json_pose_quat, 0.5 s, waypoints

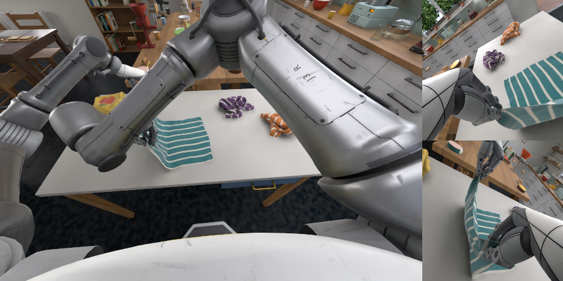R 449 205 999, 0 0 -100, 91 -40 0, 0, tips 18 49 133, 26 61 135, 6 58 134, -11 54 131. L 706 246 1013, 0 -1 -100, -34 94 -1, 0, tips 17 -44 135, 26 -56 136, 6 -53 136, -12 -51 131. Base. Camera 130 -3 1412, 60 -5 -80, -9 -100 0
{"right": {"position": [0.449, 0.205, 0.999], "rotation": [0.001, 0.838, 0.546, -0.002], "gripper": 0.000, "thumb": [0.018, 0.049, 0.133], "index": [0.026, 0.061, 0.135], "middle": [0.006, 0.058, 0.134], "ring": [-0.011, 0.054, 0.131]}, "left": {"position": [0.706, 0.246, 1.013], "rotation": [0.001, 0.174, -0.985, 0.003], "gripper": 0.000, "thumb": [0.017, -0.044, 0.135], "index": [0.026, -0.056, 0.136], "middle": [0.006, -0.053, 0.136], "ring": [-0.012, -0.051, 0.131]}, "base": [0.000, 0.000, 0.000]}

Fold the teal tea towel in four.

{"right": {"position": [0.456, 0.159, 0.980], "rotation": [0.001, 0.852, 0.524, 0.002], "thumb": [0.019, 0.060, 0.128], "index": [0.024, 0.051, 0.132], "middle": [0.006, 0.055, 0.133]}, "left": {"position": [0.714, 0.196, 0.993], "rotation": [-0.003, 0.161, -0.987, 0.001], "thumb": [0.020, -0.065, 0.127], "index": [0.022, -0.042, 0.130], "middle": [0.006, -0.046, 0.132], "ring": [-0.012, -0.052, 0.131]}, "base": [0.000, 0.000, 0.001]}
